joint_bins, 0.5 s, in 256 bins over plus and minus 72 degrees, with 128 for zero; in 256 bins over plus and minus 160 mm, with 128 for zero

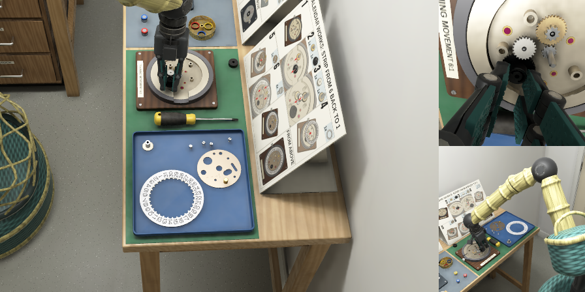R joints 147 20 15 110 -48 -58 -36, 677 -292 54, -9 -26 -96, 95 -30 -1, 17. Torso joints 556. Camera 477 -1299 1396, 18 50 -85, 97 -23 7

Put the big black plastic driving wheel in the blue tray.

133 131 128 128 129 123 125 0 128
